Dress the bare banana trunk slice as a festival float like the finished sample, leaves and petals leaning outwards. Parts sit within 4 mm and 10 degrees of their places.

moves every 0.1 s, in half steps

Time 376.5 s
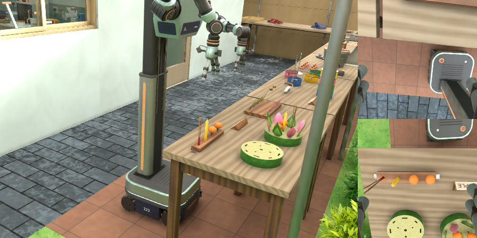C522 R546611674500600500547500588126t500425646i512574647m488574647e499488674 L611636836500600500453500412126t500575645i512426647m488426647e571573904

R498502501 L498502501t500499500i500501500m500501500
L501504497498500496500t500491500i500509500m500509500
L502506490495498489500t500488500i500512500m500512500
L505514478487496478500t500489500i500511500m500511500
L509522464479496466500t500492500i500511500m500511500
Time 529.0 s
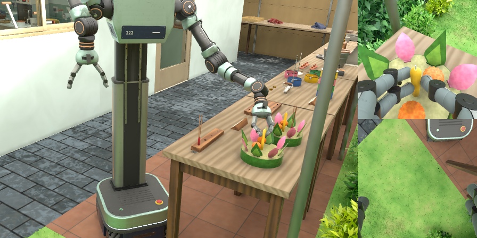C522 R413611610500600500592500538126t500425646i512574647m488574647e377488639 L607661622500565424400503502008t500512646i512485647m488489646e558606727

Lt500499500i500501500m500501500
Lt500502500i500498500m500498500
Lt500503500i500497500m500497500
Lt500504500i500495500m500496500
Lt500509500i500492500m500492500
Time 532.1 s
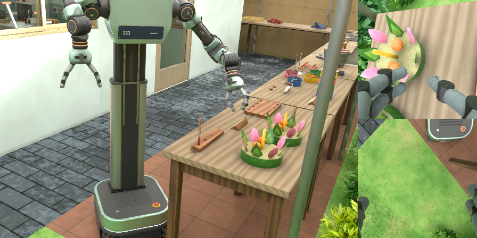C522 R405610604500600500594500534126t500425646i512574647m488574647e371488635 L578641645517585450418540540027t500523646i512479647m488478647e562597755

B536455467
L493500495 B535456467
B531462470
B523472477
B513485487
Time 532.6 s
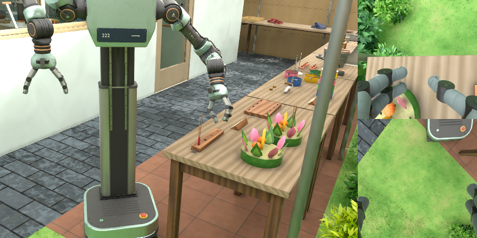C522 R377612585501600501597499524126t500425646i512574647m488574647e347488622 L554641608513585449423541549027t500523646i512479647m488478647e550597720

hold
hold
hold
hold
hold
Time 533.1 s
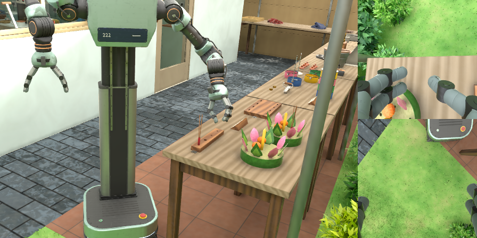C522 R378611587500600500597500524126t500425646i512574647m488574647e346488621 L555641609512585449423541549027t500523646i512479647m488478647e550597719

hold
hold
hold
hold
hold
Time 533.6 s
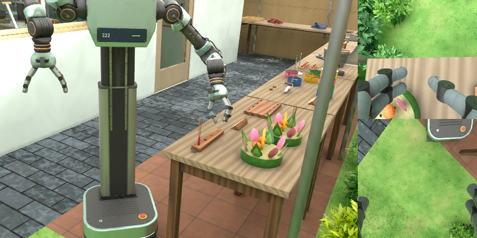C522 R378611586500600500597500524126t500425646i512574647m488574647e346488621 L554641609512585449423541549027t500523646i512479647m488478647e550597718

L491496513505502497500t500504500i500496500m500496500
L480490528512508492500t500505500i500494500m500495500
L461482552520516486500i500495500
L447478575527524482500
L442480586537532489500
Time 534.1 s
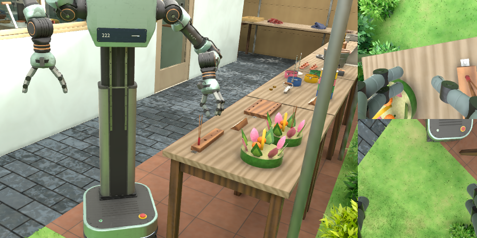C522 R377611586500600500597500524126t500425646i512574647m488574647e346488621 L545637620516591461434539565037t500528646i512473647m488474647e550596721

L447488588546536498500m500499500
L460502573547532506500
L471514559546528511500
L481524538532518511500
L491526522517510507500
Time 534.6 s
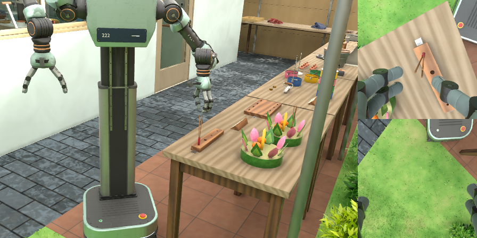C522 R377611586500600500597500524126t500425646i512574647m488574647e346488621 L536639635504600492451509587038t500528646i512473647m488473647e546601717

L498518510508504503500
hold
hold
hold
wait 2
L504502505
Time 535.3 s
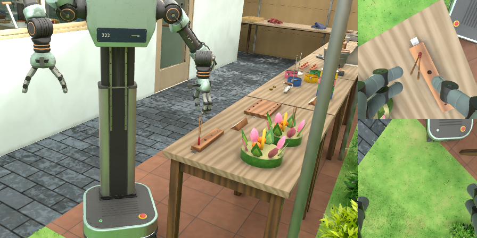C522 R377611586500600500597500524126t500425646i512574647m488574647e346488621 L536641636504600494452507587038t500528646i512473647m488473647e543604716

hold
hold
hold
L499520503t500495500i500505500m500505500
L499542503
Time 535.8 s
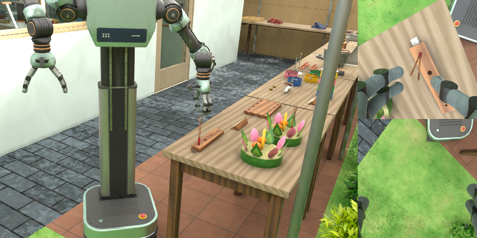C522 R377611586500600500597500524126t500425646i512574647m488574647e346488621 L536644636504600494452507587033t500526646i512475647m488475647e542604717

L499552503t500495500i500505500m500505500
L501550502t500495500i500505500m500505500
L501542502t500495500i500505500m500505500
L502530504t500495500i500505500m500505500
L502516504t500495500i500505500m500505500
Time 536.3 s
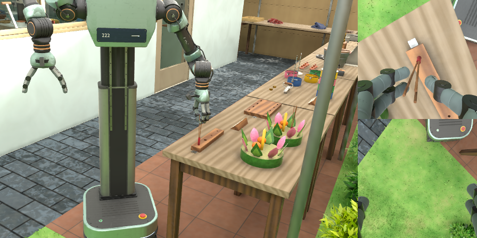C522 R377611586500600500597500524126t500425646i512574647m488574647e346488621 L536654636504600494452507587018t500518646i512482647m488482647e534609718

Lt500495500i500505500m500505500
Lt500495500i500505500m500505500
Lt500495500i500505500m500505500
Lt500495500i500505500m500505500
Lt500495500i500505500m500506500
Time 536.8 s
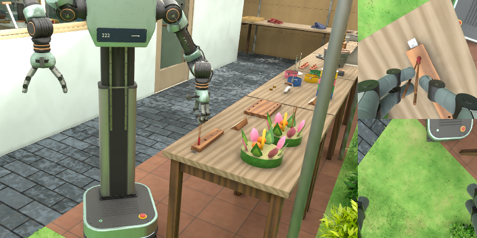C522 R377611586500600500597500524126t500425646i512574647m488574647e346488621 L536654636504600494452507587004t500510646i512490647m488489647e533609718

Lt500494497i500504498m500504498
Lt500494497i500504498m500504498
Lt500494497i500504498m500504498
Lt500494497
Li500504498
hold
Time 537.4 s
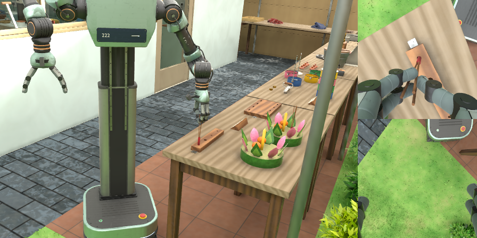C522 R377611586500600500597500524126t500425646i512574647m488574647e346488621 L536654636504600494452507587000t500506644i512492645m488492646e533609718

hold
Li500503499
hold
hold
L502490504
L502478504
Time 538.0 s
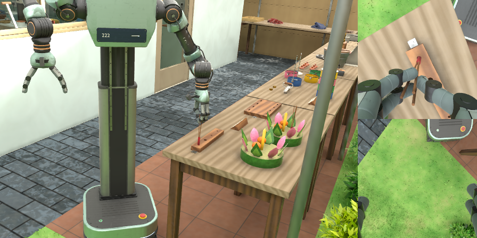C522 R377611586500600500597500524126t500425646i512574647m488574647e346488621 L536653636504600494452507587000t500506644i512492645m488492646e534609718

L501468502
L503462501
L514448497
L530432492501502497500
L553418481503502496500
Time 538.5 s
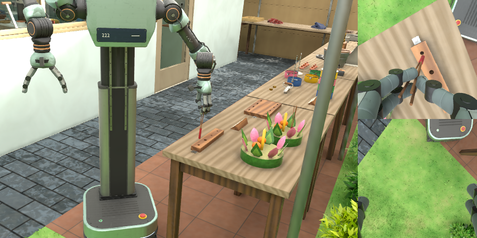C522 R377611586500600500597500524126t500425646i512574647m488574647e346488621 L538641635505600494452508588000t500506644i512492645m488492646e544603715

L574414473503502496500
L592414466502502495500
L600420467502502495500
L605426469503502496500
L608436470503500496500
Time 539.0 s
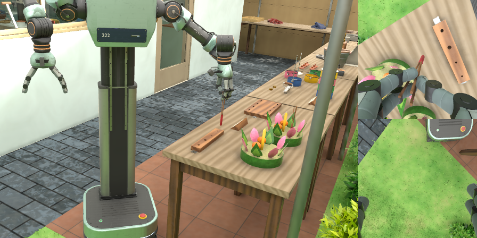C522 R377611586500600500597500524126t500425646i512574647m488574647e346488621 L561620626508600496454507589000t500506644i512492645m488492646e561585705

L617442470
L619452471
L621464474
L625478477498498501500
L621502483496496502500
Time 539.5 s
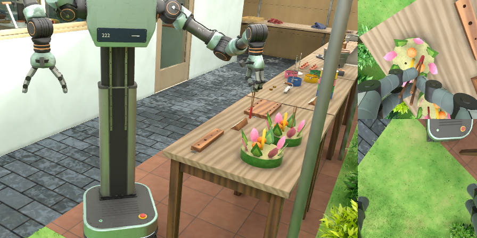C522 R377611586500600500597500524126t500425646i512574647m488574647e346488621 L592607619508600497453506588000t500506644i512492645m488492646e564580691

L620528486495496504500
L599566489495498504500
L577594494496500502500
L548612499497500499500
L530618501497500499500
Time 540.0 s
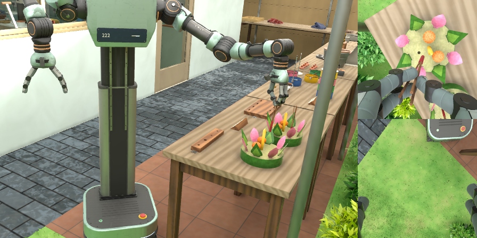C522 R377611586500600500597500524126t500425646i512574647m488574647e346488621 L615624616503600494451507587000t500506644i512492645m488492646e562579679

L514596502
L505566502
L501534502
hold
hold
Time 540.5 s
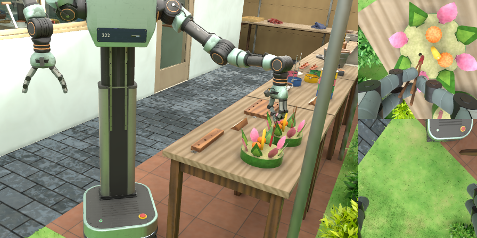C522 R377611586500600500597500524126t500425646i512574647m488574647e346488621 L616638615504600493451508587000t500506644i512492645m488492646e559582677

hold
L500504504497500499500
L500508504494500496500
L498512505493500495500
L496516506493500495500
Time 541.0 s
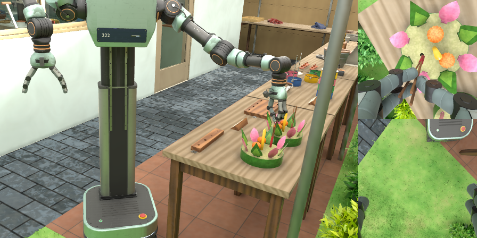C522 R377611586500600500597500524126t500425646i512574647m488574647e346488621 L616639616506599490452512587000t500506644i512492645m488492646e560584681

L497518504494500496500
L499520503
L501518502
L501516502
L501516502
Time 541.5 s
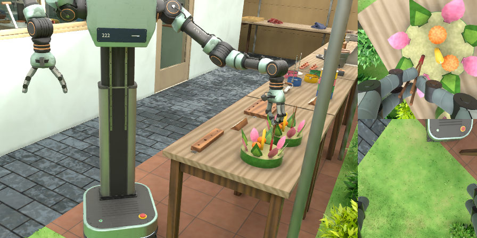C522 R377611586500600500597500524126t500425646i512574647m488574647e346488621 L616644616508599488452515586000t500506644i512492645m488492646e559586683

L500516504
L500518504
L502520504
L501518502
L501514502
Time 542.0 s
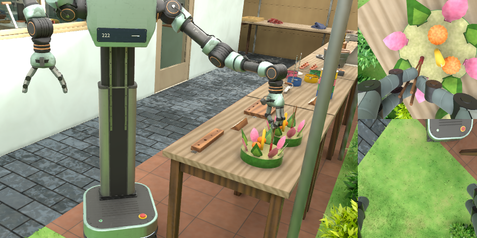C522 R377611586500600500597500524126t500425646i512574647m488574647e346488621 L616648616508599488452514586000t500506644i512492645m488492646e558587682

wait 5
L499502503
hold
hold
hold
Lt500498499i500502500m500502500
Lt500501500i500501500m500501500
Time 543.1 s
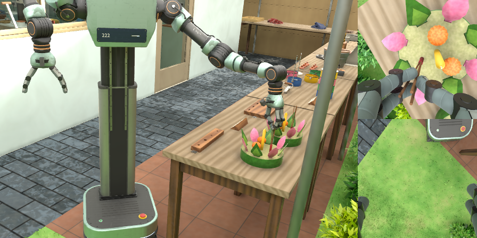C522 R377611586500600500597500524126t500425646i512574647m488574647e346488621 L615649616508599488452515586000t500506644i512492646m488492646e558587682

Lt500502500i500499500m500499500
Lt500502500i500497500m500497500
Lt500503500i500495500m500495500
Lt500509500i500491500m500491500
Lt500518501i500484500m500484500
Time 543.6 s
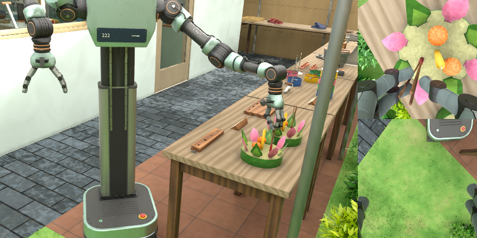C522 R377611586500600500597500524126t500425646i512574647m488574647e346488621 L615649616508599488452515586011t500514644i512485646m488485646e558587682

L502502504
Lt500511501
Li500496501
hold
Lm500499500
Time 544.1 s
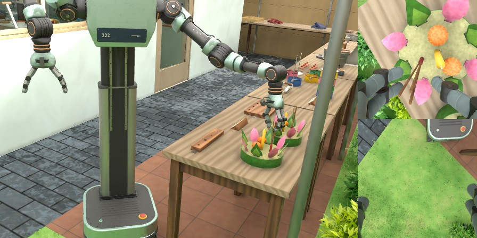C522 R377611586500600500597500524126t500425646i512574647m488574647e346488621 L615649616508599488452515586037t500527645i512473647m488474646e558587682

L501494502
L501482502
L502466504
L502450504
L502448504
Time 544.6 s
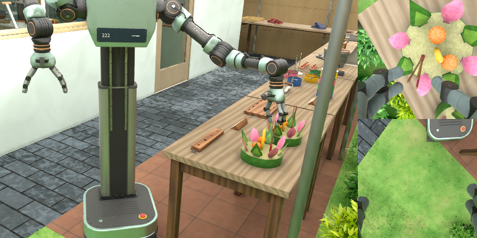C522 R377611586500600500597500524126t500425646i512574647m488574647e346488621 L616641616508599488452515586037t500528645i512473647m488473646e559585684

L499458503
L500474504
hold
hold
hold
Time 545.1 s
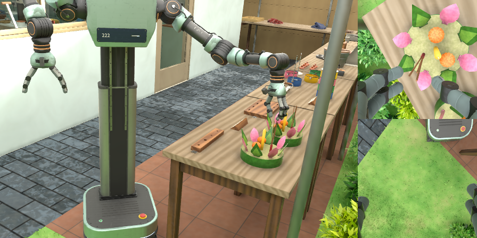C522 R377611586500600500597500524126t500425646i512574647m488574647e346488621 L615636616508599488452515586037t500528645i512473647m488473646e561584685

hold
hold
L492488502501504497500
L479476502504510494500
L447472501507522488500
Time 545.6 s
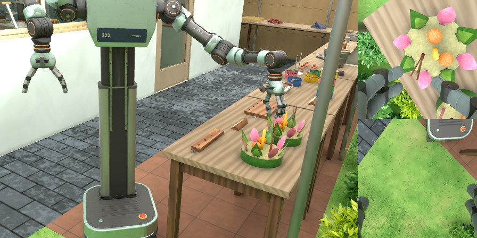C522 R377611586500600500597500524126t500425646i512574647m488574647e346488621 L612633615511599489457514589037t500528645i512473647m488473646e561584686

L415480504511534481500
L388488503510544475500
L375496503507546474500
L370504503503544474500
L372510502499542476500
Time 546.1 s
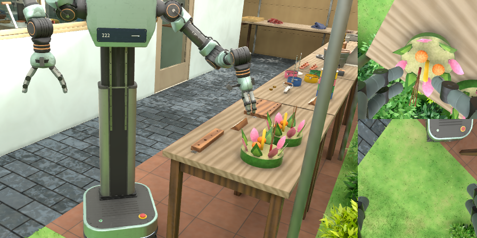C522 R377611586500600500597500524126t500425646i512574647m488574647e346488621 L582631615529595488496514599037t500528645i512473647m488473646e556593698

L375514503494536478500
L382514504491530482500
L409512504491522486500
L440508505494512492500
L470506503496506495500
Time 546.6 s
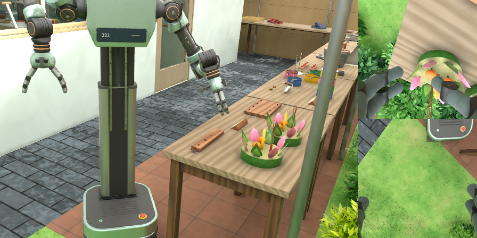C522 R377611586500600500597500524126t500425646i512574647m488574647e346488621 L558633615538589475519519596037t500528645i512473647m488473646e538609705

hold
hold
hold
L502500504
hold
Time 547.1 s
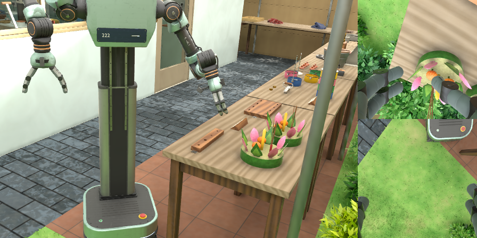C522 R377611586500600500597500524126t500425646i512574647m488574647e346488621 L558633615538589474519519596037t500528645i512473647m488473646e536610705

hold
hold
hold
hold
hold
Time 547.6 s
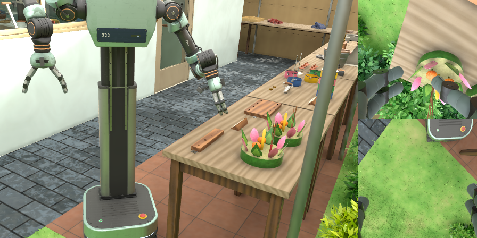C522 R377611586500600500597500524126t500425646i512574647m488574647e346488621 L558633615538589475519519596037t500528645i512473647m488473646e536610705

hold
hold
hold
hold
hold
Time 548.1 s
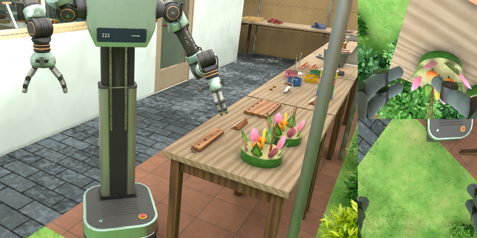C522 R377611586500600500597500524126t500425646i512574647m488574647e346488621 L558633615538589475519519596037t500528645i512473647m488473646e536610705

done
